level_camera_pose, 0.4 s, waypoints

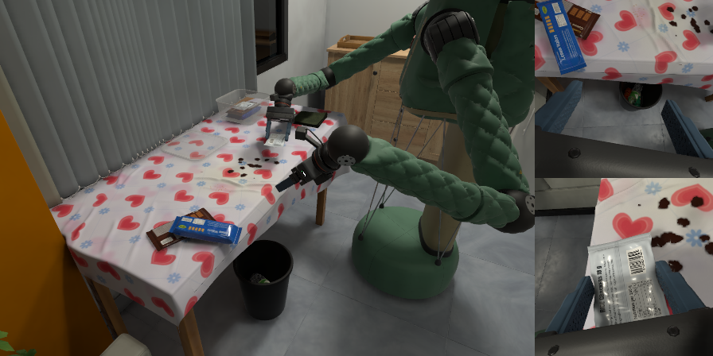R 23 584 1200, -19 72 -67, -96 0 27, 69. L 55 479 730, -52 71 47, 67 0 74, 89. Base. Camera 1430, -1 54 84, 100 3 0
R506646550481572433404500527069 L514620432448571547567500574089 B500500500

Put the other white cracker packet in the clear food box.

R504645554482572433404500526068 L514620432448571548568500573089
